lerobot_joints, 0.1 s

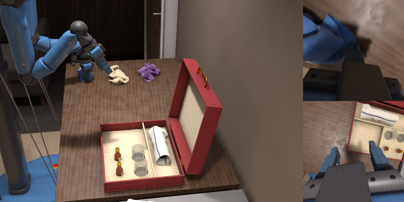R joints 3 -4 141 1 -110 -27, 440 -230 356, 47 -1 -88, 36 -91 20, 68. L joints 21 -12 89 -2 -77 -1, 323 319 13, -1 4 -100, 33 -94 -4, 2. Torso joints 843. Base. Camera 431 -1816 1172, 12 84 -53, 99 -13 1
{"right_j1.pos": 2.7, "right_j2.pos": -3.6, "right_j3.pos": 141.3, "right_j4.pos": 0.9, "right_j5.pos": -109.6, "right_j6.pos": -26.7, "right_grip.pos": 72, "left_j1.pos": 21.0, "left_j2.pos": -11.8, "left_j3.pos": 88.6, "left_j4.pos": -2.4, "left_j5.pos": -76.5, "left_j6.pos": -1.0, "left_grip.pos": 2, "t1.pos": 843.0, "forward.pos": 0.0, "left.pos": 0.0, "turn_left.pos": 0.0}

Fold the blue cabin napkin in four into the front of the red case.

{"right_j1.pos": 2.6, "right_j2.pos": -3.5, "right_j3.pos": 141.3, "right_j4.pos": 0.8, "right_j5.pos": -109.6, "right_j6.pos": -26.7, "right_grip.pos": 72, "left_j1.pos": 20.9, "left_j2.pos": -12.2, "left_j3.pos": 89.6, "left_j4.pos": -2.4, "left_j5.pos": -77.3, "left_j6.pos": -1.0, "left_grip.pos": 0, "t1.pos": 842.7, "forward.pos": 0.1, "left.pos": -0.1, "turn_left.pos": 0.0}
